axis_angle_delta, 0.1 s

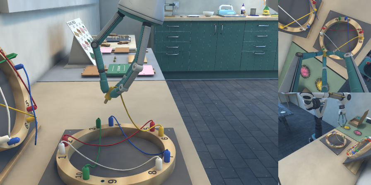R 546 -42 977, 36 0 -93, -93 4 -36, 9, tips 0 -12 198, 10 6 198, -8 4 198. Base. Camera 506 465 1145, -2 -95 -32, -100 3 0

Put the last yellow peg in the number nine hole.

position: 1.8 3.0 -5.5; rotation: -0.20 0.75 0.64 18.1; gripper: 0.0; thumb: 0.0 1.0 -0.3; index: -1.8 -1.0 -0.8; middle: 1.6 -0.8 -0.7
base: 0.0 0.0 0.0
